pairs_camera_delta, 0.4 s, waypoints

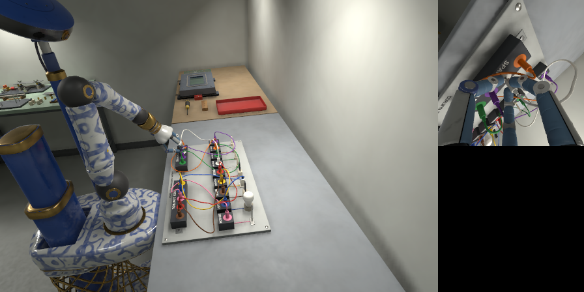R -179 6 1226, 62 53 57, 70 -71 -10, 14, tips 0 -23 146, 10 -1 143, -12 1 145. Base. Camera 702, -7 -85 -52

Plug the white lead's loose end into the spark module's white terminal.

position x=+1 y=+4 z=+3 rotation rx=-0.2 ry=+0.0 rz=+0.1 grip=-4 thumb thumb_x=+0 thumb_y=+0 thumb_z=+0 index index_x=-19 index_y=-1 index_z=-9 middle middle_x=+20 middle_y=-5 middle_z=-12 | base forward=+0 left=+0 turn_left=+0.0
